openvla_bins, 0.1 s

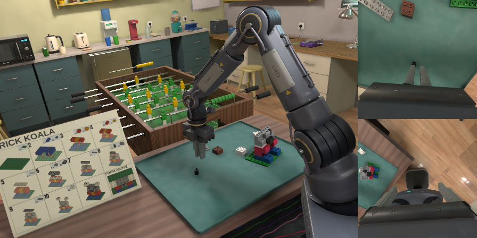R 665 -180 872, 10 91 41, 96 3 -29, 110. L 78 130 1044, 10 91 41, 70 22 -67, 13. Base. Camera 642, -10 -91 -41

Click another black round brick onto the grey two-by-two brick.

128 128 128 128 128 128 255 124 134 129 127 125 128 31 128 128 128
